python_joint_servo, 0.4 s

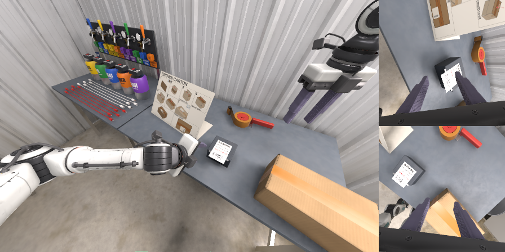R joints 94 61 -73 95 94 -110 34, 458 -361 1084, 0 0 -100, 0 -100 0, 60. L joints 60 28 -84 124 29 -72 143, 436 -37 915, 52 -42 -74, 53 -52 67, 67. Torso joints 394. Base. Head 0 46. Camera 151 0 1365, 70 0 -72, 0 -100 0
right.servo_j([1.643, 1.068, -1.273, 1.653, 1.640, -1.924, 0.601])
right.gripper.move(0.060)
left.servo_j([1.052, 0.492, -1.473, 2.159, 0.503, -1.263, 2.492])
left.gripper.move(0.067)
torso.move(0.394)
base.move(0.000, 0.000, 0.000)
head.move(-0.001, 0.798)

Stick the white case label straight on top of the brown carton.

right.servo_j([1.643, 1.067, -1.273, 1.653, 1.640, -1.924, 0.602])
left.servo_j([0.802, 0.241, -1.470, 1.991, 0.087, -1.318, 2.646])
